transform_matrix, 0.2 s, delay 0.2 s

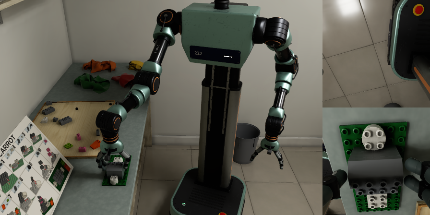R 610 -271 863, -12 -7 -99, 34 -94 2, 69, tips 0 -44 145, 12 42 146, -12 42 146. L 66 300 638, 0 0 -100, 0 -100 0, 126, tips 0 75 145, 12 -74 147, -12 -74 147. Base. Camera 1448 294 1681, -81 -34 -49, -38 92 -2
right matrix: 0.933 0.340 -0.121 0.610 0.334 -0.940 -0.068 -0.271 -0.137 0.023 -0.990 0.863; gripper: 0.069; thumb: 0.000 -0.044 0.145; index: 0.012 0.042 0.146; middle: -0.012 0.042 0.146
left matrix: 1.000 -0.003 -0.005 0.066 -0.003 -1.000 -0.001 0.300 -0.005 0.001 -1.000 0.638; gripper: 0.126; thumb: 0.000 0.075 0.145; index: 0.012 -0.074 0.147; middle: -0.012 -0.074 0.147
base: 0.000 0.000 0.000

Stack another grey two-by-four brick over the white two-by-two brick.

right matrix: 0.933 0.340 -0.120 0.610 0.334 -0.940 -0.068 -0.271 -0.136 0.024 -0.990 0.870; gripper: 0.072; thumb: 0.000 -0.045 0.145; index: 0.012 0.045 0.146; middle: -0.012 0.043 0.146
left matrix: 1.000 -0.003 -0.004 0.066 -0.003 -1.000 -0.002 0.300 -0.004 0.002 -1.000 0.638
